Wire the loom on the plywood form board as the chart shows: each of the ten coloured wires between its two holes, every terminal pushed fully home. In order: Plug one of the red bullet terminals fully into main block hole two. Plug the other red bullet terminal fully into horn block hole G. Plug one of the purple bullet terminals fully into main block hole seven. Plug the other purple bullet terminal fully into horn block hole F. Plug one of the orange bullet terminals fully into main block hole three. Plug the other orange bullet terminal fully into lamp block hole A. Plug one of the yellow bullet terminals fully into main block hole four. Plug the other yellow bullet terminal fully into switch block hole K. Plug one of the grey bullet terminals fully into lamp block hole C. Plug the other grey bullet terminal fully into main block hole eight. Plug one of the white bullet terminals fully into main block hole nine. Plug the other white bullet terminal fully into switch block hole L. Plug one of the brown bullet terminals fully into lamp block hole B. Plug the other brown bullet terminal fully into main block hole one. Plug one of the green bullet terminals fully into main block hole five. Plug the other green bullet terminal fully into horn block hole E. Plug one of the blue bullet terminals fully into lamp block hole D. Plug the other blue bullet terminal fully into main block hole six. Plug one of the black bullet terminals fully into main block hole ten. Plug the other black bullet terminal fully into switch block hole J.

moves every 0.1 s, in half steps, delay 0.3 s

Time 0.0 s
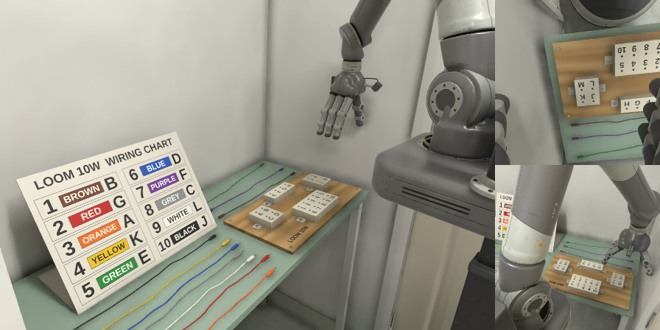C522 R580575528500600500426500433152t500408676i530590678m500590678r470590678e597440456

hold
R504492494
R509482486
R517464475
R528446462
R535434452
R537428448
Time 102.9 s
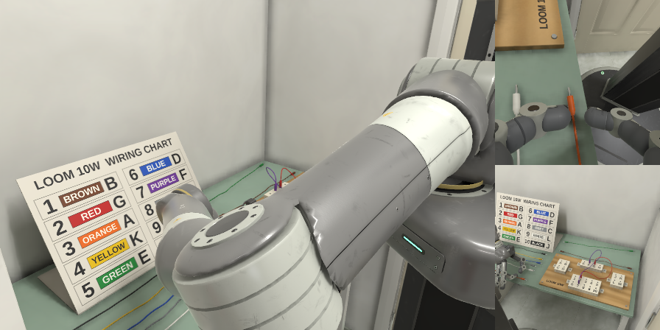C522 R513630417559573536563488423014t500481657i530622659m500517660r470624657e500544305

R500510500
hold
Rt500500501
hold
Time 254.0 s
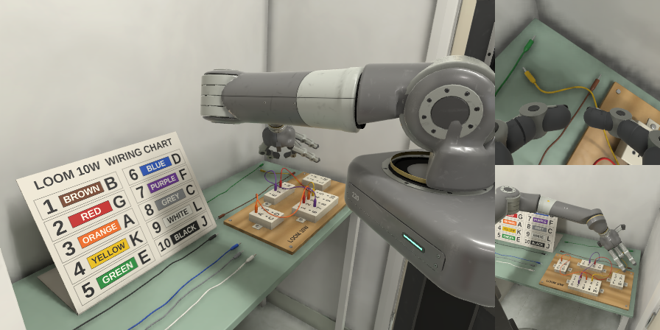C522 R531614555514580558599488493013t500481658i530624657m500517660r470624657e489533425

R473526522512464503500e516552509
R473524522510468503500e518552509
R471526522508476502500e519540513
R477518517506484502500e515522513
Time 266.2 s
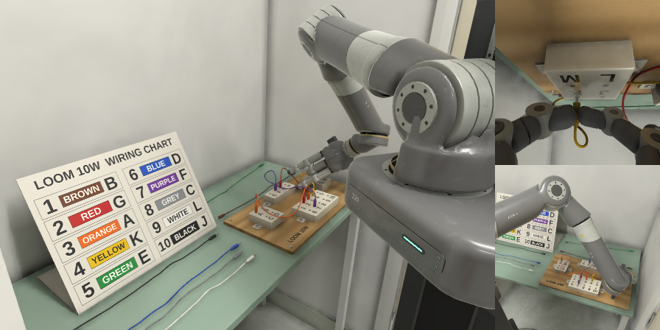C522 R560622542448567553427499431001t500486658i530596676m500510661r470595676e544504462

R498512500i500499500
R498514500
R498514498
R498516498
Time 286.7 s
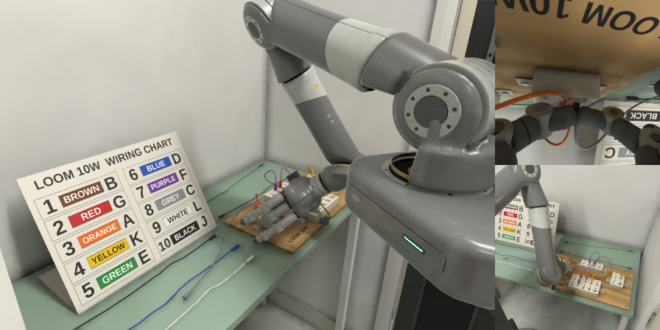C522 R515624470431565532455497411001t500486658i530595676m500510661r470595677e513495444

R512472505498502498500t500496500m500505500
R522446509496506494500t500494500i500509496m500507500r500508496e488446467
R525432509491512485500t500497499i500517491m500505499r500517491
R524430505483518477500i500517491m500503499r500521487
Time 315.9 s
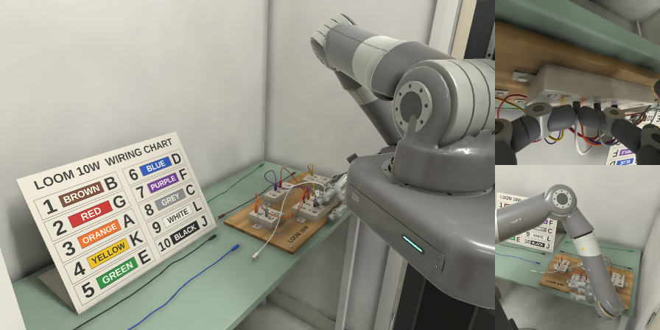C522 R562623497424564510482494402004t500484658i530595676m500512661r470595677e552506465

R506434504491526477500i500516489r500515490e424438462
R502434502489526477500i500515489r500513491
R496434496489526477500r500512491
R489436489489526479500i500507494r500508493
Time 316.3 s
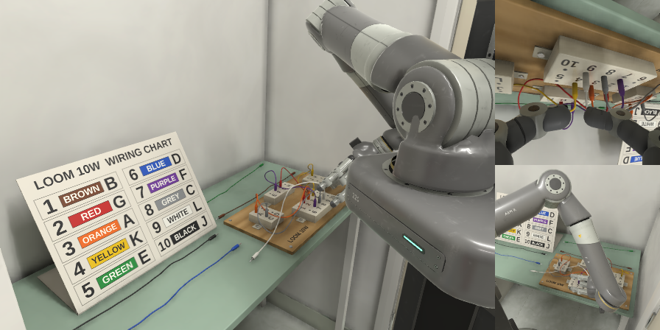C522 R566610500433572518468493406013t500481658i530610668m500517660r470610668e541493459

R481442481487526479500
R475446475485526479500i500502498
R468452470483526481500
R462458466483526483500e419476415
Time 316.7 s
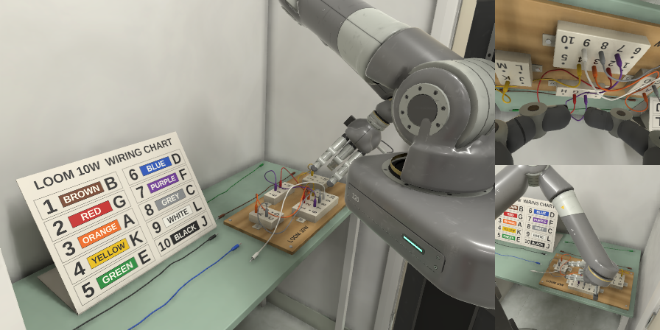C522 R565595498450583524448493415013t500480658i530623658m500517660r470623659e524480445

R458466462483526483500
R454472459481526483500
R454480457479526485500
R454486455479526485500
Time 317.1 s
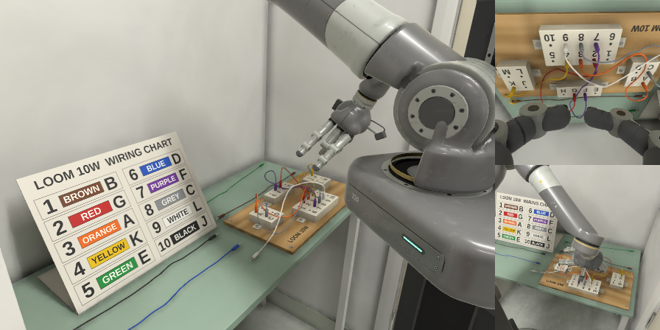C522 R558585491467592522431492428013t500480658i530625657m500517660r470624657e507473426

R452492455479526487500e452504427
R450496455479526489500e460508438
R450500455477526489500
R452504455476526491500
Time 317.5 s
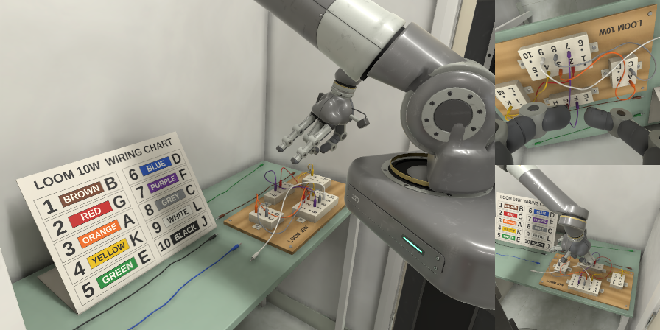C522 R548581481482597513417492445013t500480658i530625657m500517660r470624657e495472408

R452510455476526493500
R452514455476524495500
R452518457476524495500
R454522457474526497500e494508496
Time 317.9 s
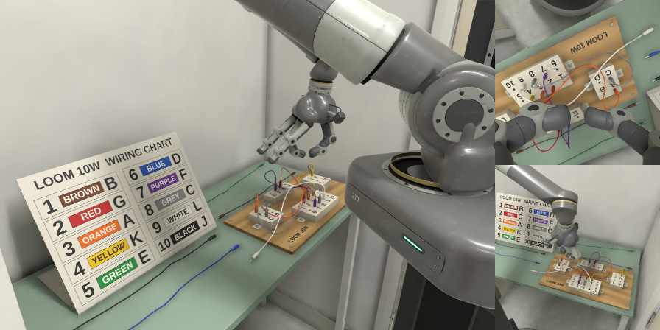C522 R538582471491600500407491465013t500480658i530625657m500517660r470624657e490473398

R456526459474526499500
R458530462476526501500
R460534462476526501500
R462538464476526503500
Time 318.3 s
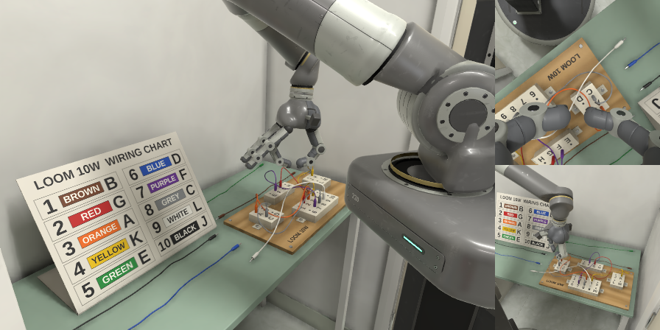C522 R528586461493598483402491485013t500480658i530625657m500517660r470624657e489474396

R464544466476526505500
R466546470476526505500
R472550472476526507500
R473554474475526509500
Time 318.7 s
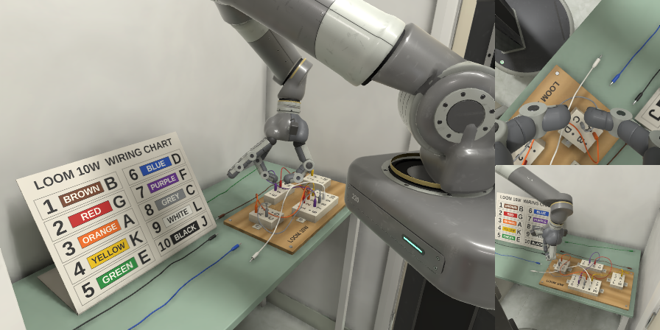C522 R519594452488594467401490507013t500480658i530625657m500517660r470624657e490476402

R479558481477526509500e514538565
R483560483477526509500e516544567
R487562487479526511500e524548573
R492560492481526513500e530550574
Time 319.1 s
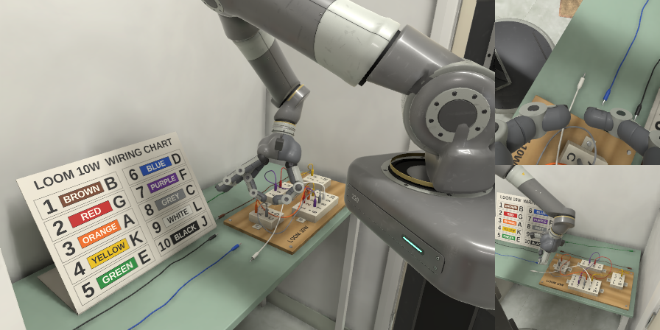C522 R512605446476586454405489528013t500480658i530625657m500517660r470624657e492482414

R496556496485522511500
R498546498490514507500
R500526500496508504500
hold
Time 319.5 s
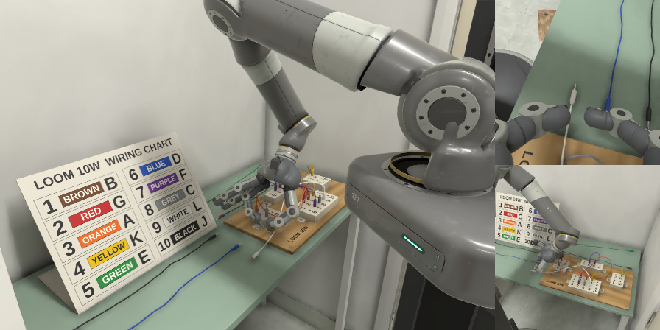C522 R509618443461575447413489548013t500480658i530625657m500517660r470624657e498493429

hold
hold
R496506494500498500500
R493516488
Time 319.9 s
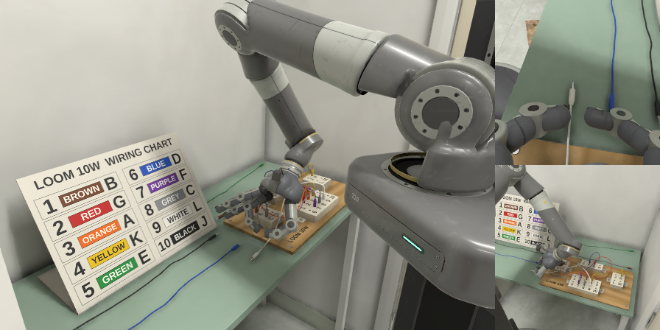C522 R509623443456572446416488552013t500480658i530625657m500517660r470624657e499496433

R487528477500498500500
R484534473502498500500
R485534475
R489530483500498500500
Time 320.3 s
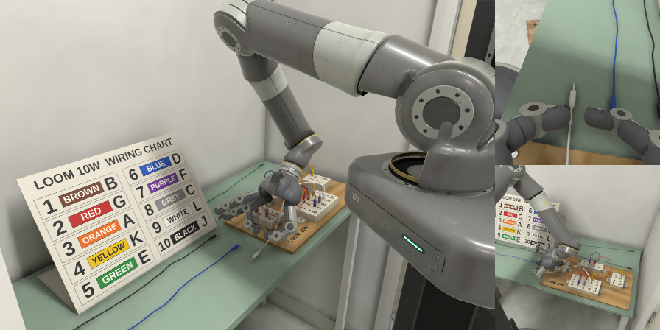C522 R508626441457572446415488552013t500480658i530625657m500517660r470624657e498498432

R496524492
R500516498
R500508500
R500504500
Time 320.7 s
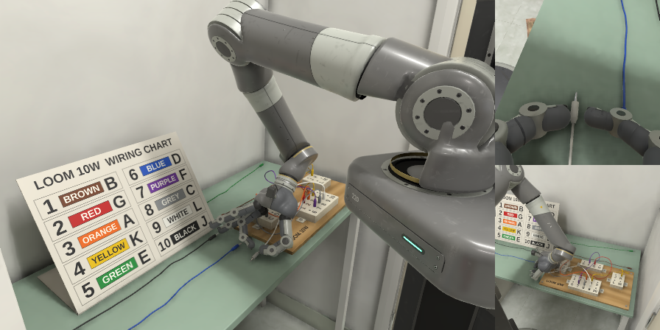C522 R505633436458572446414488550013t500480658i530625657m500517660r470624657e496503431

hold
hold
Rt500503501m500496500
Rt500504501m500495500
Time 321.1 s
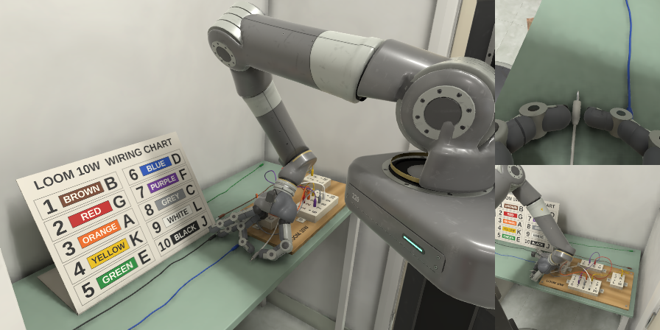C522 R505634436458573445414488550013t500481657i530625657m500517660r470624657e496504431

Rm500495500
Rt500504500m500495500
Rt500504500m500495500
Rm500495500
R498502500t500499500m500499499
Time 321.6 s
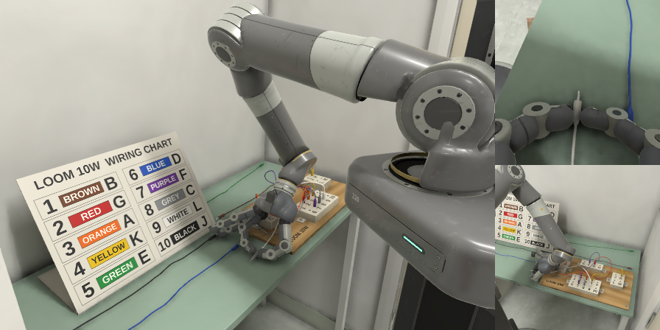C522 R506634436458573446414488550004t500485658i530625657m500512660r470624657e496504431

Rt500503498i500497503m500493496r500497503
Rt500507496i500493506m500488492r500493506
Rt500509495i500493506m500485491
Ri500492506r500493506
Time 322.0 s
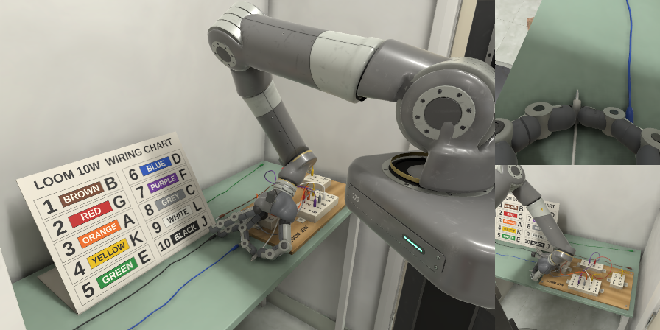C522 R505634436458573446414488550002t500485657i530625657m500510661r470624657e496504431

R500500500i500492506r500492506
R500496500i500492506
R500486498i500492505r500492506
R500478498i500492505r500492506
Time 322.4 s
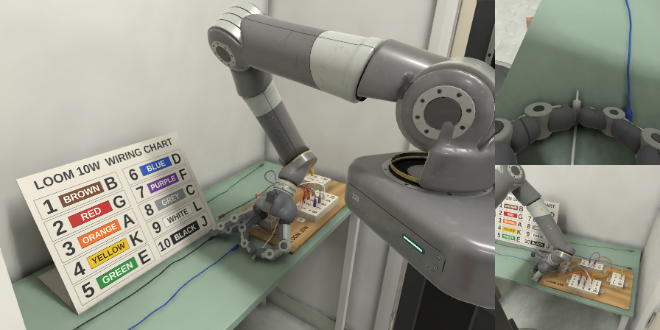C522 R505634436457573446414487550001t500486658i530615664m500510661r470621661e496504431

R500470500t500508496i500492505m500487492r500492505e495478486
R502468498t500505498i500492505m500491495r500492505
R500472498t500504498i500492505m500492496r500492505
R500480500i500494503r500492505
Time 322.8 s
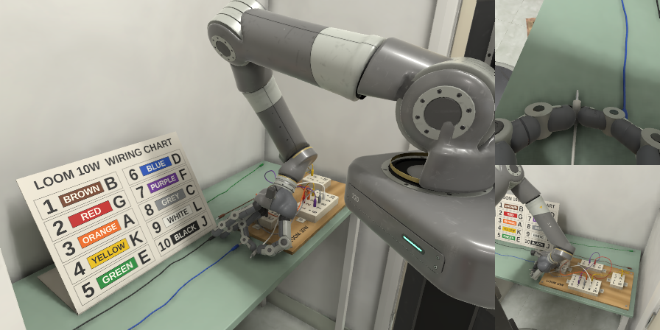C522 R505630436458573446414488550001t500486658i530606671m500510661r470611667e496500430

R500490500r500492505
Rr500493504
Ri500498501
hold
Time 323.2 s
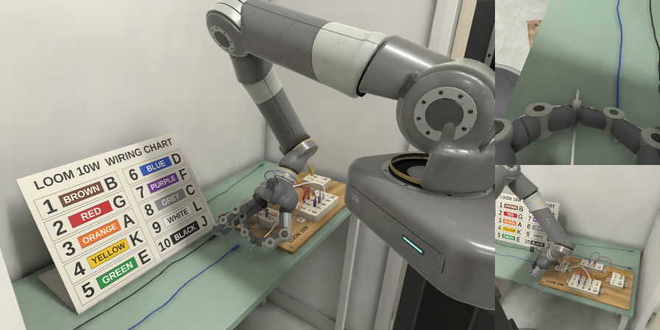C522 R505625436458573446414488550001t500486658i530598675m500510661r470602673e496496428

R502496500502500498500i500498501m500492495r500499500
R504472504510494493500m500491495
R505444510521486487500r500499500
R513424521525482485500t500505497m500490494r500498501
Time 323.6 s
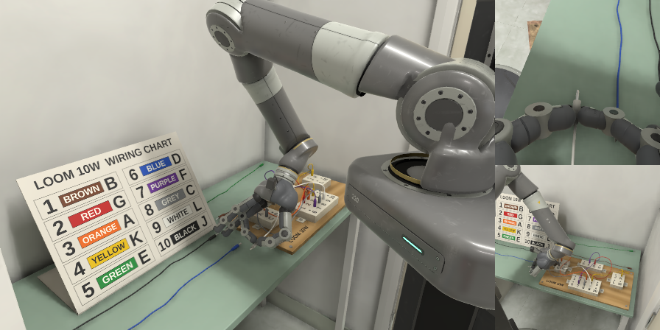C522 R506625436458573446414488550001t500486658i530596676m500510661r470597676e496496428

R522416533525482485500t500506496i500499500m500489493e481436419
R531418548525482485500t500508496m500487492e486450429
R535426558527482486500t500509495m500485491r500499500
R538434564527482488500m500484489
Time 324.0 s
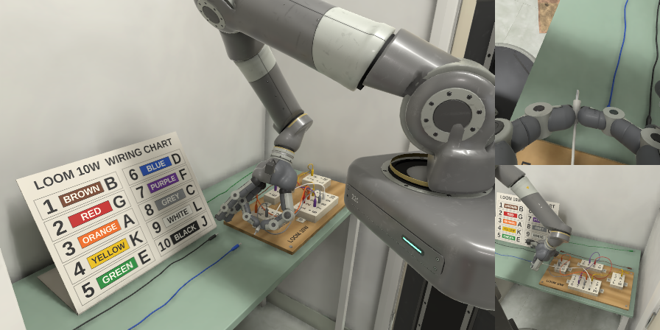C522 R509610441471585456408489538001t500486658i530595676m500510661r470596676e491482412

R544440569527482490500t500510493m500482488
R548448575527482490500
R548452577529482490500
R550458577529482492500t500510494e490508491
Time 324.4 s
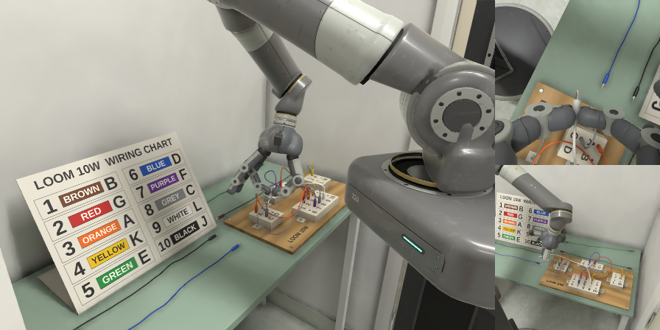C522 R518595455484594471403491524001t500486658i530594676m500510661r470594676e491475402

R552464579528482494500
R551472581530482494500
R553476583530482494500
R553480583530482496500
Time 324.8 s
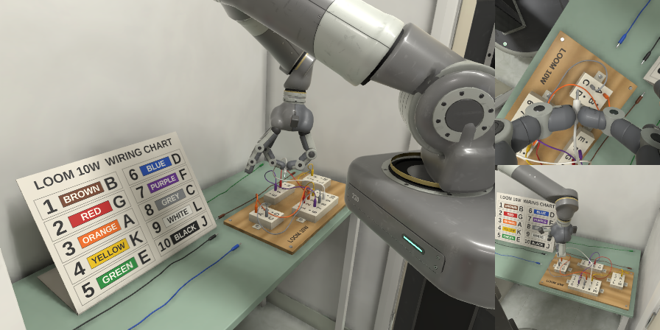C522 R528586473492599490401493508001t500486658i530594676m500510661r470594676e490476401

R553486583530482498500e506516532
R555494585532482500500e510520543
R555500585532482502500e517518551
R555510583532482502500
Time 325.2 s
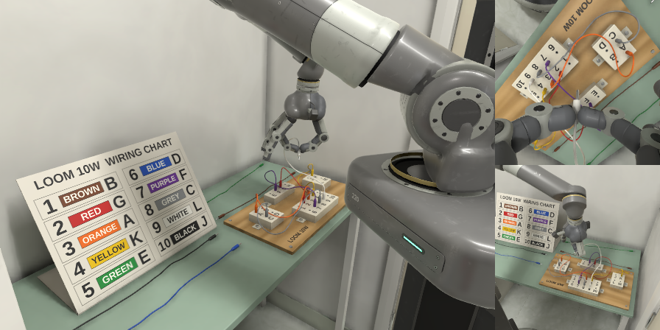C522 R540582492494599512400495493001t500486658i530594676m500510661r470595676e491478408

R555522583532480502500
R552534579532480504500
R548546573530482506500e542538577
R544562565532482508500e542550577
